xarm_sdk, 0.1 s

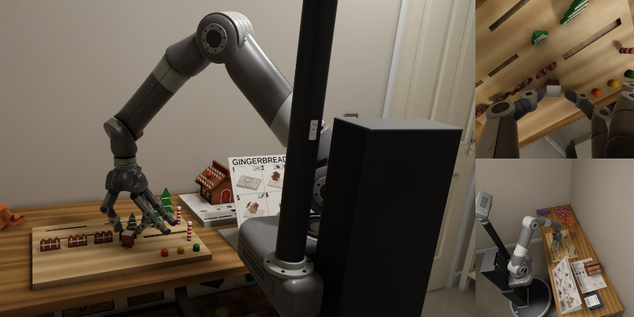R 461 381 83, -3 -5 -100, -50 -87 5, 38, tips 0 -32 175, 30 122 160, 0 29 178, -30 122 159. Base. Camera -630 497 594, 90 -36 -26, -35 -93 7
arm.set_servo_cartesian([460.8, 380.8, 83.2, 176.9, 0.0, -29.9])
arm.set_gripper_position(213)
arm.move_thumb(0.0, -32.1, 175.5)
arm.move_index(30.3, 121.9, 159.5)
arm.move_middle(0.0, 29.4, 178.3)
arm.move_ring(-30.3, 122.2, 159.3)
base.move(0.0, 0.0, 0.0)

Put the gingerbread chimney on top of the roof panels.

arm.set_servo_cartesian([460.8, 381.0, 67.0, 176.9, 0.0, -29.9])
arm.set_gripper_position(212)
arm.move_thumb(0.0, -32.0, 175.6)
arm.move_index(30.3, 125.9, 156.4)
arm.move_middle(0.0, 29.4, 177.6)
arm.move_ring(-30.3, 126.1, 156.2)
